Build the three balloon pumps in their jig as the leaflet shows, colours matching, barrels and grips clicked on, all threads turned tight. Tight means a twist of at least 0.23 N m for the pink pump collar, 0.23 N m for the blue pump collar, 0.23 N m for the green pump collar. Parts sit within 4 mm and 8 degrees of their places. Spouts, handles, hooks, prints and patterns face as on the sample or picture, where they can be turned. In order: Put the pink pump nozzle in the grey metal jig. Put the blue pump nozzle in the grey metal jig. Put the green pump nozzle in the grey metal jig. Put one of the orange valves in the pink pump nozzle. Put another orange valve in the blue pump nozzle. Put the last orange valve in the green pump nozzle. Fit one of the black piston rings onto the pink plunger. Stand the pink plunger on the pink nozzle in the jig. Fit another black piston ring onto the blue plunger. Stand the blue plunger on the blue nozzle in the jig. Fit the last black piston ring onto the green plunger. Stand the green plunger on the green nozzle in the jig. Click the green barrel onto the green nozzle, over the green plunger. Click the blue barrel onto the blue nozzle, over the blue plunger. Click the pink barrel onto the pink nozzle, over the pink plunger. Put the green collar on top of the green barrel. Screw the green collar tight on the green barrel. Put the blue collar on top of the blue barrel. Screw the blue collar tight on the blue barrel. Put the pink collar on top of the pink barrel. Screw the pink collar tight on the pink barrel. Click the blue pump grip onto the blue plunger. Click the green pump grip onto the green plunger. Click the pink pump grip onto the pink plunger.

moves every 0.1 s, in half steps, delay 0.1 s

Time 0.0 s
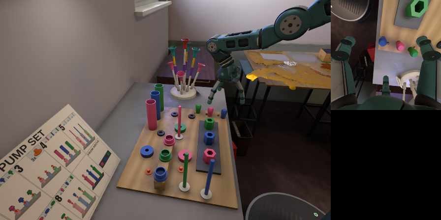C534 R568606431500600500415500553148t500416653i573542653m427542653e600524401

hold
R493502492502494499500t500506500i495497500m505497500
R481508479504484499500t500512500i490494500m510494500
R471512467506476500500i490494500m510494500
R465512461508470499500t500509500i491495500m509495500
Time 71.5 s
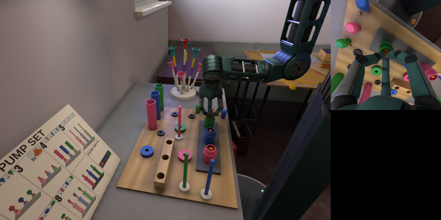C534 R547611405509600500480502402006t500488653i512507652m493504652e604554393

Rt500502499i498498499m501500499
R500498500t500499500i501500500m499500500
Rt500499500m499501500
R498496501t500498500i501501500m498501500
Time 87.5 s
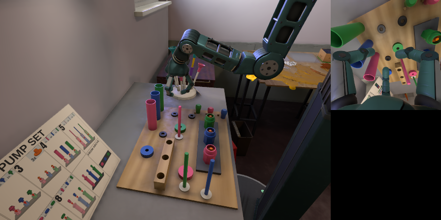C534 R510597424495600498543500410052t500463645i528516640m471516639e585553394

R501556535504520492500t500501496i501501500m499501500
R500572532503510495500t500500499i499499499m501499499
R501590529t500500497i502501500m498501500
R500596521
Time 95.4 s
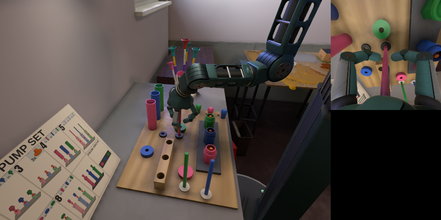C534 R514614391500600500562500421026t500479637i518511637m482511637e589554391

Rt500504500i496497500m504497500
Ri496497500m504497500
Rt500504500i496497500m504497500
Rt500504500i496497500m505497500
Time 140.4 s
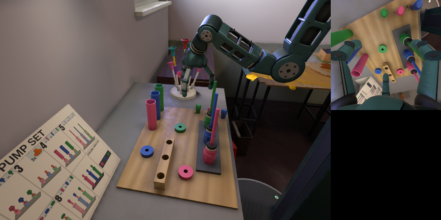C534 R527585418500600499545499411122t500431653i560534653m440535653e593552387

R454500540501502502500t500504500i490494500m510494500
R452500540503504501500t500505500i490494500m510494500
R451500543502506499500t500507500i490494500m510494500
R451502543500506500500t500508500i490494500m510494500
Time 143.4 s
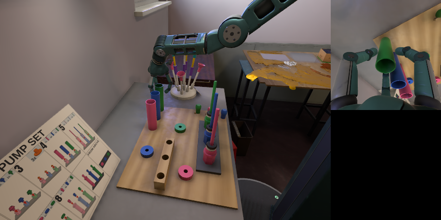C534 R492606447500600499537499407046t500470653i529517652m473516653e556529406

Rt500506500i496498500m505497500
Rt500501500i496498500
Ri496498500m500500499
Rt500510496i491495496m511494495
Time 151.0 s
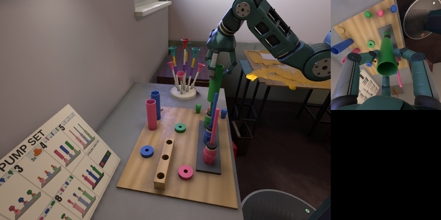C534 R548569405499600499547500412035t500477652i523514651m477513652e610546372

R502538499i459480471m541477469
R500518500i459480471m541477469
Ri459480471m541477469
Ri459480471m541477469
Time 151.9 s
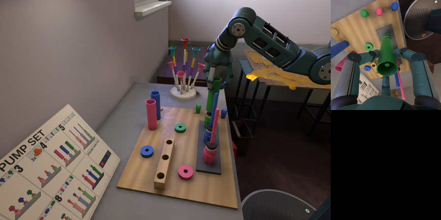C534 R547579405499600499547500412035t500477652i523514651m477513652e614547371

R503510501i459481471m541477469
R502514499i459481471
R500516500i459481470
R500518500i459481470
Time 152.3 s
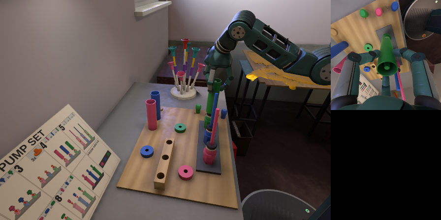C534 R548582406499600499547500412035t500477652i523514651m477513652e615548371

R500520500i459481470m541477468
R500520500i459481470m541477468
R500520500i459481470m541477468
R500518500i459481470m541477468
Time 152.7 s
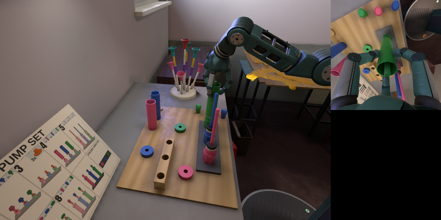C534 R548586406499600499547499412035t500477652i523514651m477513652e616548371

R500512500i459481470m541477468
R500506500i459481470m541477468
Ri459481470m541477468
Ri459481470m541477468
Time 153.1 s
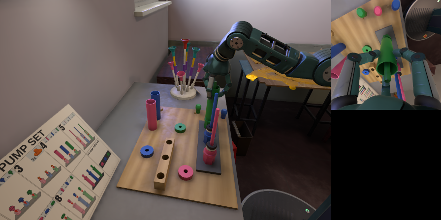C534 R548588406499600499547500412035t500477652i523514651m477513652e617548370

Rt499528486i463483476m538479474
R500502500t499522489i469487482m532483480
R500508500i468487482m532483480
R500516500i468487482m532483480
R500522500t499526487i465485478m536480476
R502528499t499529484i462483474m539479472
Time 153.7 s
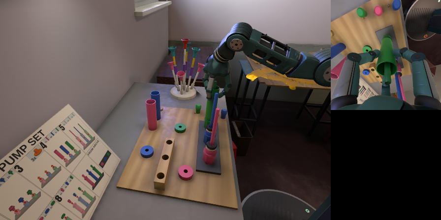C534 R548589406499600499547500412035t500476652i524514651m477513652e617548370

R502530499t499532482i459481471m542477468
R504534499i460481471m542477468
R505536496t500533480i462478473m540477470
R503532497
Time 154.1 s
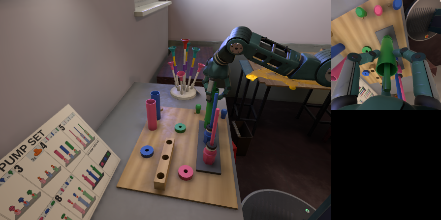C534 R547591406498600500547501412034t500477652i523513650m477513651e617548370

R502532499
R502532499
R502522499
R500506500
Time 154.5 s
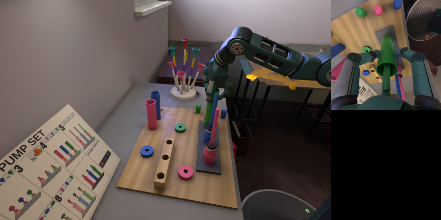C534 R548591406497600500547501412034t500477651i523514650m477513651e618549370

R500504500
R500504500
hold
hold
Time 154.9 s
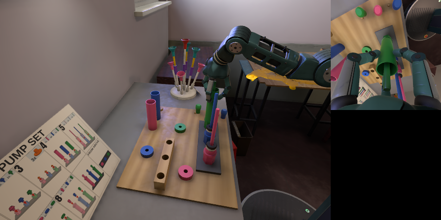C534 R547591406499600499547500412034t500477651i524514651m477513651e617549370

hold
R500504500t500528484i466480478m536480476
R500498500499500498500t500513495i484491494m517490493
R500486500t500499500i500500501m500500501
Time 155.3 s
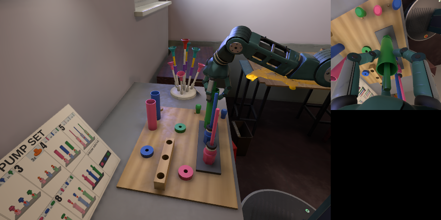C534 R548591406499600499547500412035t500477651i524514651m477513652e617549370

R500466500t500499500i501500500m499500500
R500436500t500499499i501501499m499501499
R500414500t500499499i501501499m499500499
R500412500500502500500t500496499i503502499m497502499
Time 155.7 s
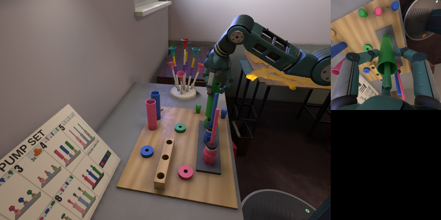C534 R548581406499600499547499412040t500474652i526515652m474515652e615548371

R496422499500506500500t500487501i510506501m491505500
R477446499499516498500t500485501i512507501m489506500
R458470499501526497500i508505501
R443488499501534497500i503502500
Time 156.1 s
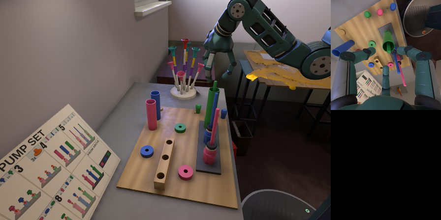C534 R544567405499600499539500408062t500461652i535520652m466519652e607544373

R439500500502534499500t500498500
R445506499502528499500
R451512499500520500500
R458530499500510500500
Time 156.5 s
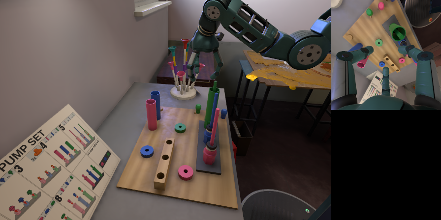C534 R532567405500600500517500402068t500458652i537521652m463521652e595536373

R465548501
R479548500501500502500
R490534501
R498518501
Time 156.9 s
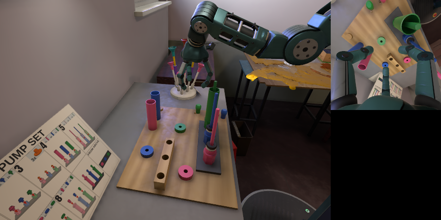C534 R526576405500600500515500401068t500458652i537521652m463521652e591533373

hold
hold
hold
B501500500
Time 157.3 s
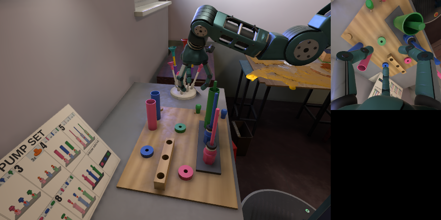C534 R526577405500600500515500401068t500458652i537521652m463521652e591533373

B508500500
B521500500
B536500500
B548500500
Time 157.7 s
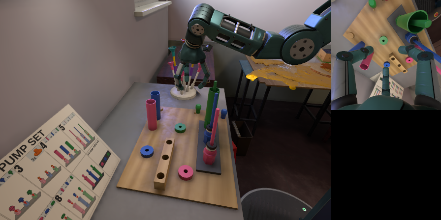C534 R522576407499600501515501401068t500458652i537521652m463521652e588533375

B556500500
B558500500
B556500500
B549500500
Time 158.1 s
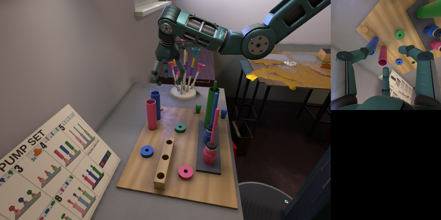C534 R499578421500600500515500401068t500458652i537521652m463521652e569533387

B538500500
B525500500
hold
hold
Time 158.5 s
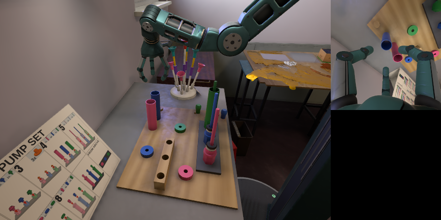C534 R487578429500600500515500401068t500458652i537521652m463521652e554533396

hold
hold
hold
hold
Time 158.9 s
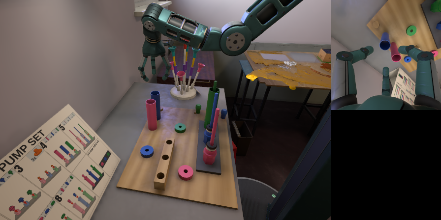C534 R489577428499600501515501401068t500458652i537521652m463521652e554533396

R494518506
R495532504
R499550503
R500564500500502500500
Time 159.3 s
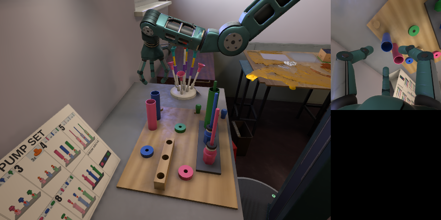C534 R487582429500600500515500401068t500458652i537521652m463521652e554533396

R500556500
R498536501
R499518503
R500506500
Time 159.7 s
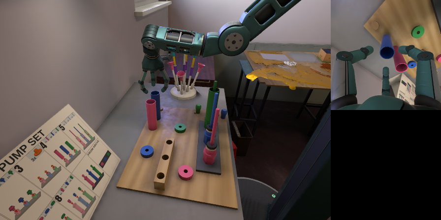C534 R487592429500600500514500401068t500458652i537521652m463521652e554533397

R500500500
hold
R500500500
hold
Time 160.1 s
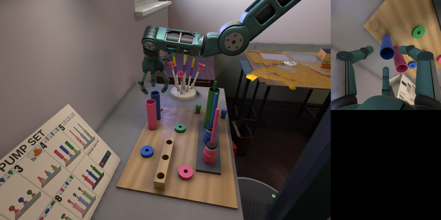C534 R487593429500600500514500401068t500458652i537521652m463521652e554533397

R500502500t500502500i498499500m502499500
R503514497t500505500i496498500m504498500
R505530496
R505538496t500505500i496498500m504498500
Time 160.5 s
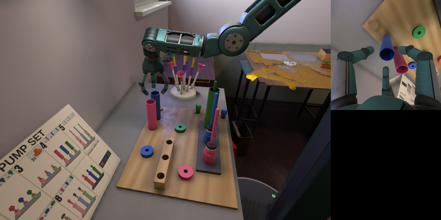C534 R487595429500600500514500401063t500461652i535520652m465520652e554534396

R503540497t500505500i496498500m504498500
R502538499i496498500m504498500
R500532500t500504500i496498500m504498500
R498522501t500505500i496498500m504498500
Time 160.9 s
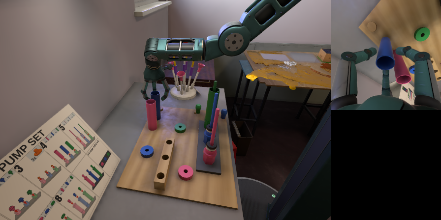C534 R488603428500600500514500401053t500466652i530517652m470518652e554533396

R498514501i496498500m503498500
R500506500t500504500i496498500m503498500
Rt500504500i496498500m503498500
Rt500504500i496498500m503498500
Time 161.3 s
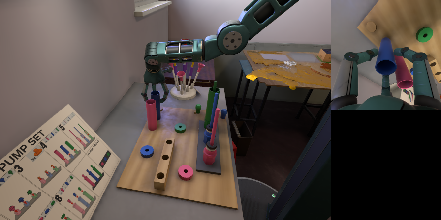C534 R488606428500600500514500401043t500471652i526515652m473515652e553532397

Rt500505500i496498500m503498500
Rt500499500i501500500m503498500
Rt500506498i492496497m507496498
R500498500t500519491i476486487m523487488
R500486500t500526487i468482481m529483482
R500470500500498500500
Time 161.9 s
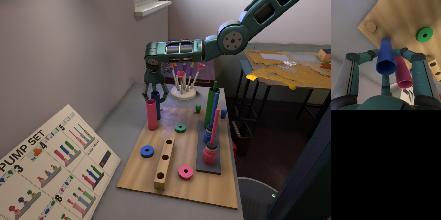C534 R488606428500600500514500401037t500474652i524514652m477513652e553533397

R500448500500492500500
R502428499500484500500t500525488i469482481m530483482
R503414497499478503500t500528486i465480477m533481478
R505408494501476502500t500531483i462478472m536479474
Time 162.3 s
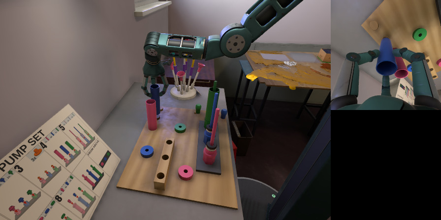C534 R488595428500600500520500402035t500476651i523513652m477513651e556535396

R509406489501474502500t500532481i460477470m538478471
R512408484501474502500t500531482m538478472
R516418478500476500500
R520432471500478500500
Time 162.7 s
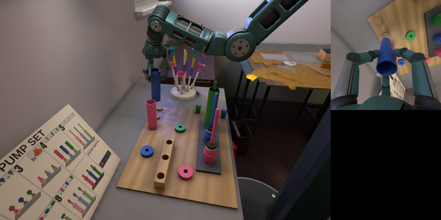C534 R490575426498600501538501408035t500476651i523513652m477513651e559538395

R524450463500480500500
R527470460500484500500
R523486467500488500500
R516496478500492500500
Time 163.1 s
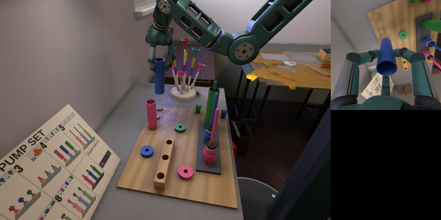C534 R496564418497600501552502415035t500476651i523513652m477513651e563541392

R507500489
R501500497
hold
hold
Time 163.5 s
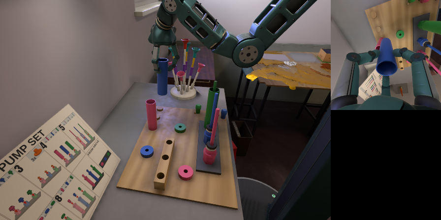C534 R497563416497600501554502416035t500476651i523513652m477513651e564541391

B496500500
B486500500
B471500500
B458500500
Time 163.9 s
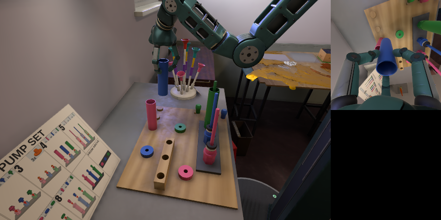C534 R499564414498600500554502416035t500476651i523513652m477513651e569541388

B448500499
B442500499
B441500499
B446500500
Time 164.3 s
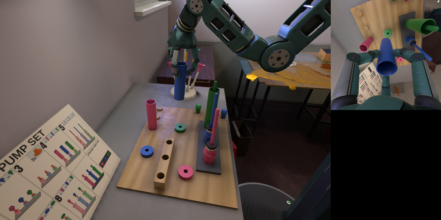C534 R517563403497600501554502416035t500476651i523513652m477513651e584541379

B455500500
B467500500
B481500500
hold
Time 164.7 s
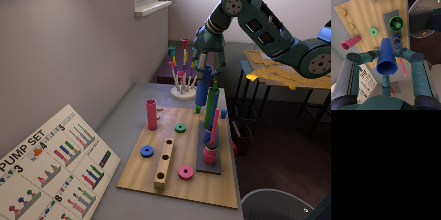C534 R536563392497600501554503416035t500476651i523513652m477513651e602541368

Rm539479471
hold
Rm539479471
Rm539479471
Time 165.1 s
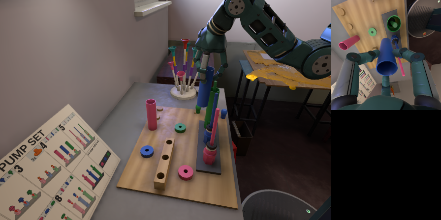C534 R535564392497600501554502416035t500476651i523513652m477513651e602541368

Rm539479471
Rm539479471
Rm539479471
Rm539479471
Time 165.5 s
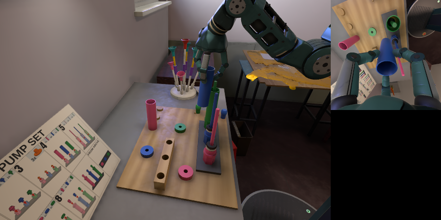C534 R536563392497600501554502416035t500476651i523513652m477513651e602541368

Rm539479471
R502492499500498500500m539479471
R504478499501492502500m539479471
R501458497501486502500m539479471
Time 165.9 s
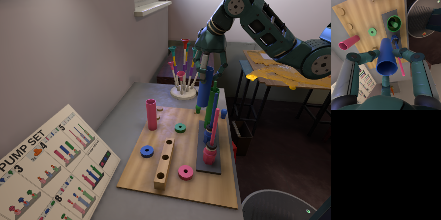C534 R536563392497600501555502416035t500476651i523513652m477513651e602541368

R501438497503478501500m539479471
R505426494503470501500i460478470m539479471
R511422488501468502500m539480471
R519432481501472502500m539480471
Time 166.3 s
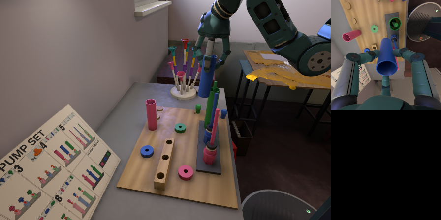C534 R536551391495600501567504426035t500476651i523513652m477513651e598539369

R525454473503476501500m539480471
R530476463503478501500m539480471
R534492460500480500500m539480471
R530502468500484500500m539480471
